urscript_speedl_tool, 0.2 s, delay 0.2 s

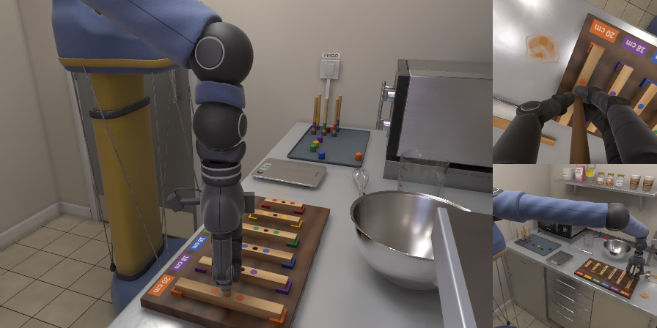R -34 410 505, 2 100 -3, 2 3 100, 0, tips 0 -11 176, 15 9 177, -15 9 177. Base. Camera 498, 0 38 93, 100 0 0

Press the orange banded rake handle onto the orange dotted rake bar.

speedl(in_tool([0.004, 0.008, 0.033, 0.00, 0.00, 0.00]), a=5)
rq_move(215)
set_thumb([0.000, -0.056, 0.010])
set_index([0.000, 0.054, 0.007])
set_middle([0.000, 0.054, 0.007])
set_base([0.000, 0.000, 0.00])
